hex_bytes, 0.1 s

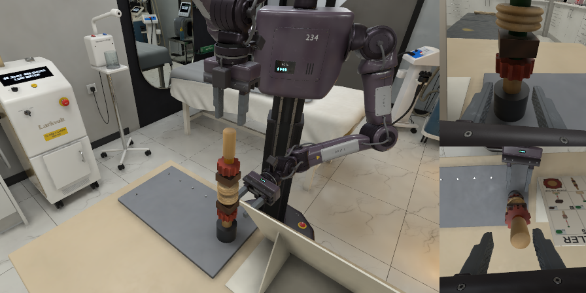R 25 253 520, 0 100 0, 80 0 -60, 50. L 61 556 535, -73 21 -65, -67 0 74, 50. Base. Camera 1448, 0 54 84, 100 -1 0

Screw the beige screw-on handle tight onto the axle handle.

8867A47908008008008B78217FF71C8008008008BD800800800
